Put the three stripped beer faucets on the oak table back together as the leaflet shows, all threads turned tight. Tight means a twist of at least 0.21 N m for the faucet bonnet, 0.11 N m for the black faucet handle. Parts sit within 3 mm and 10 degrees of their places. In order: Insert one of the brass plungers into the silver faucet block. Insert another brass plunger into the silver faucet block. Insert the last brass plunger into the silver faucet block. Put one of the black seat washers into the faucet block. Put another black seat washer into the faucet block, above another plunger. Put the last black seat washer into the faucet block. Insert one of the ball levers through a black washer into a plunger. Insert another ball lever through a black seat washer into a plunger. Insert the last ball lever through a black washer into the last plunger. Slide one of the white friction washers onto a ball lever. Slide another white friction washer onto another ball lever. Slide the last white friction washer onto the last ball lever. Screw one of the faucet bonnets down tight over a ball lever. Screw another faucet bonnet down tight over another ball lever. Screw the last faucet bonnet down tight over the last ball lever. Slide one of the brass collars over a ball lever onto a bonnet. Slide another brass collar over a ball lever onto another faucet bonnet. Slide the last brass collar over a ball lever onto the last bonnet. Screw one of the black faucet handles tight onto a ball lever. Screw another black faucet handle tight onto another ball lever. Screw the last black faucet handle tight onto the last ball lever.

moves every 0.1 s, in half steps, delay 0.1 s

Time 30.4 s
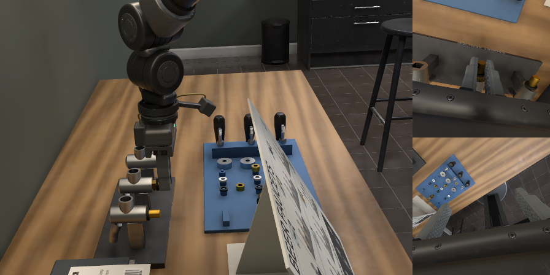C524 R524515579500600500537500593110e584425609 L474623471500600500499500400013e510514440

L492498500
hold
hold
L498500499500500500513
hold
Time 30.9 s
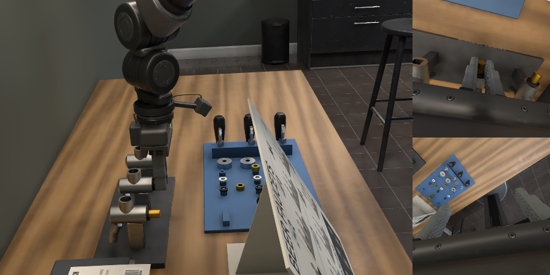C524 R524515579500600500537500593110e584425609 L473623471500600500499500400013e510514442

hold
hold
hold
hold
hold
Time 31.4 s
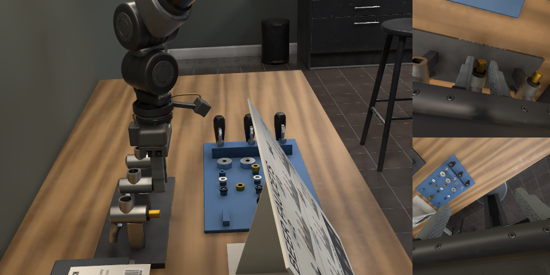C524 R524515579500600500537500593110e584425609 L472623471500600500499500400026e510514442

L500488500
L502474501500500500507
L504452501499506502500
L508440500500516500500
L512438502500526500500
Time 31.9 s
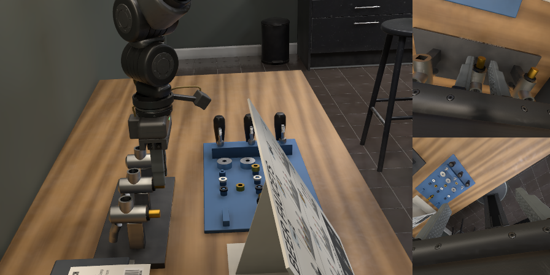C524 R524515579500600500537500593110e584425609 L473616471499600500496500400033e511509439

L518446502500534500500
L526454504500538500500
L534460504501538498500
L540466506501538498500
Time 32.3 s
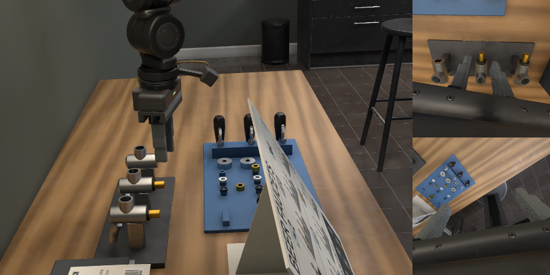C524 R524515579500600500537500593110e584425609 L476606471499600500476500403033e513504435

L547474504500540500500
L551484505500540500500e517484480
L555492505500540500500
L553498506500540500500
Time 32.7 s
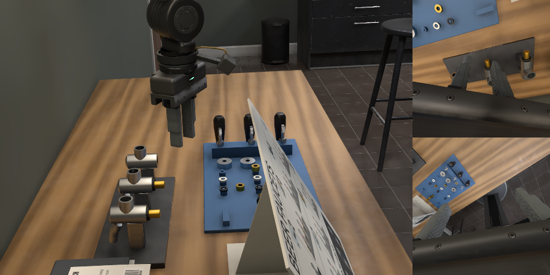C524 R524515579500600500537500593110e584425609 L485601472499600500450500413033e517501430

L553504506499538497500
L553510506499538497500
L553516506500538500500
L553520506500540500500
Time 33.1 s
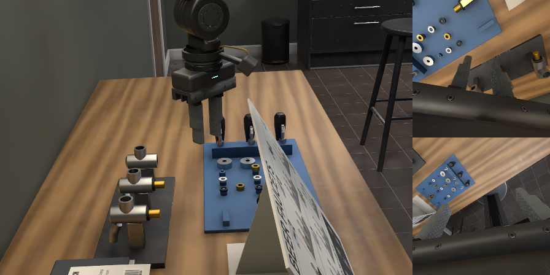C524 R524515579500600500537500593110e584424609 L496601473500600500428500430033e519501427

L548522507501540498500e509524490
L546526506501540498500e507524492
L544530505500538500500
L542532505500538500500
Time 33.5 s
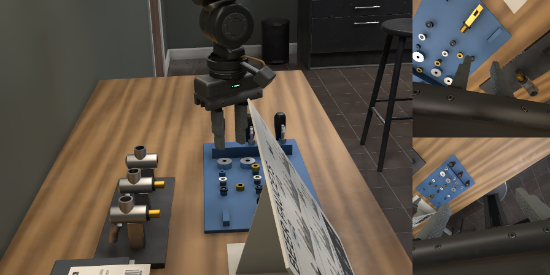C524 R524515579500600500537500593110e584425609 L506606474500600500412500453033e521505425

L540538506500538500500
L536544505500538500500
L530548503500534500500
L525548501500530500500
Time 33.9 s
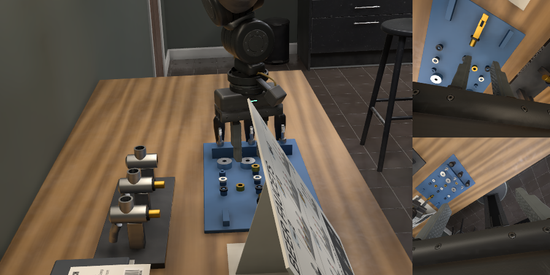C524 R524515579500600500537500593110e584425609 L514614476500600500402500479033e520509426

L518546502502524501500e504532501
L514540502502518501500e506532500
L510532501500512500500
L506522502500506500500
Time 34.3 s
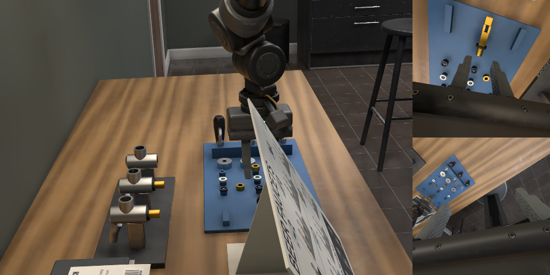C524 R524515579500600500537500593110e584425609 L518623476500600500400500497033e520515427

L502512501
hold
L500500500
hold
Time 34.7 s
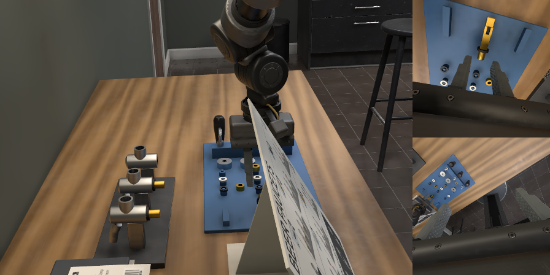C524 R524515579500600500537500593110e584425609 L519626476500600500400500499033e520518428

hold
L500508500
L500520500
L500532500
L500536500
L499530502500502500500
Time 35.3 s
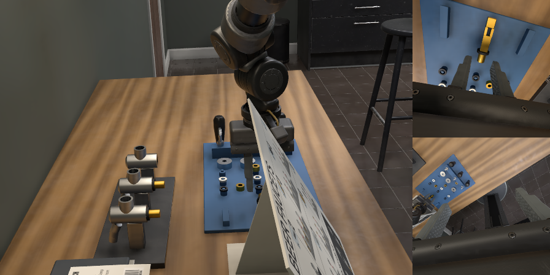C524 R524515579500600500537500593110e584425609 L519630476500600500400500499033e520520429

L502520501
hold
L500502500
hold
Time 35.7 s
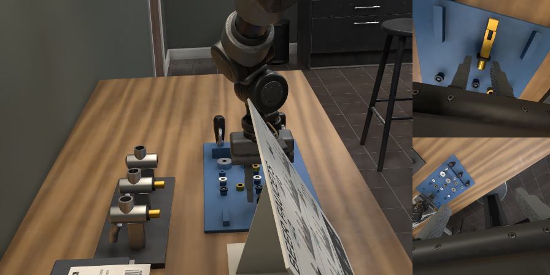C524 R524515579500600500537500593110e584425609 L519635476500600500400500500033e519522430

L500500500500500500467
hold
hold
hold
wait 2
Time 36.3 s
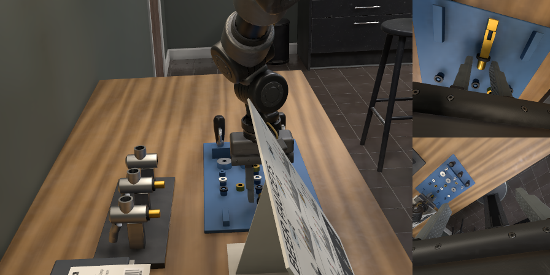C524 R524515579500600500537500593110e584425609 L519635476500600500400500500022e519522430

hold
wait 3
L500486500
L499470502500498500500
L497448503500490500500
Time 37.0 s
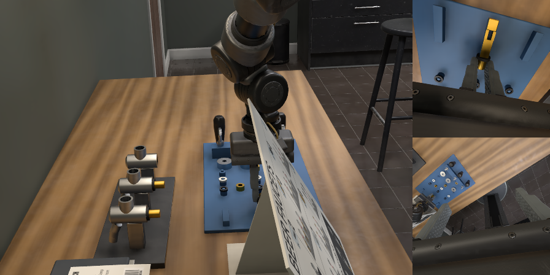C524 R524515579500600500537500593110e584425609 L519634476500600500400500500013e519522430

L494432506500480500500
L486424517500472500500
L477430528500468500500
L466448535498466499500e472474529
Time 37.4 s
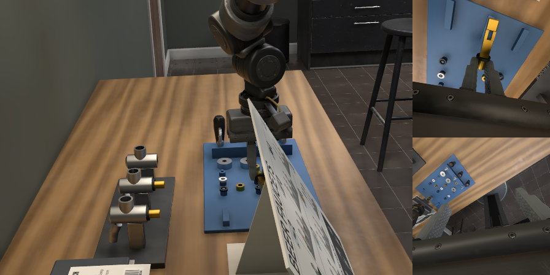C524 R524515579500600500537500593110e584425609 L517621477500600501401500488013e520516427

L460466540498466499500e467482540
L463486539499470497500e469492540
L468498536500474500500e474498536
L475508528500480500500
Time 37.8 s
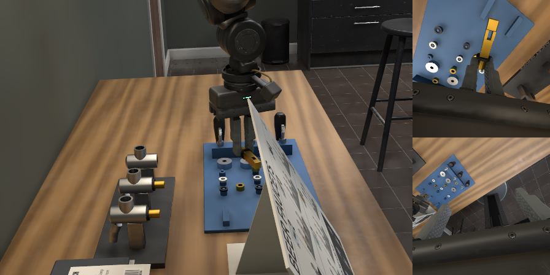C524 R524515580500600500537500593110e584425609 L510614485500600500406500465013e515512433

L481514521500486500500
L488514511
L494508506501490503500
L497504501499452502500
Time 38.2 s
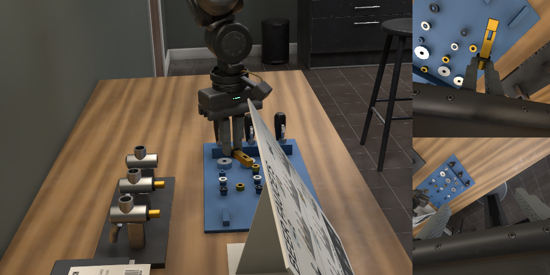C524 R524515579500600500537500593110e584425609 L506616489501600500410501455013e511513439

L500500500500410500500
L502498501500388500500
L502498501500382500500e504506495
L502500501500382500500
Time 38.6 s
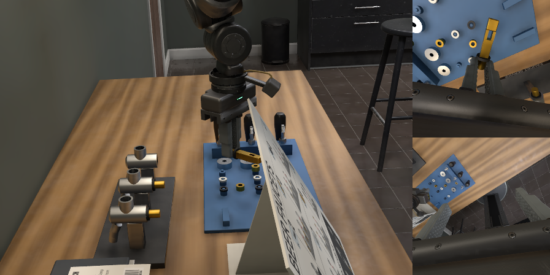C524 R524515579500600500537500593110e584425609 L505617490500600500444500417013e512515438

L500500500500380500500e502506501
L500500500500382500500
L500500500500382500500
L500498500500380500500e500502500
